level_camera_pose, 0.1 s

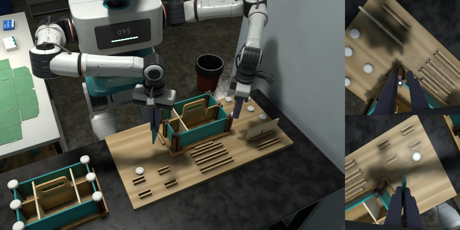R -42 795 703, 0 100 -1, -98 0 22, 5. L 265 826 812, 0 100 0, -25 0 -97, 22. Base. Camera 986, 2 72 69, 100 -2 0
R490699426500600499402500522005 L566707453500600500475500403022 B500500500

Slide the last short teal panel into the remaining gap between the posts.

R491697433500600500400500506000 L575708454500600500490500400023
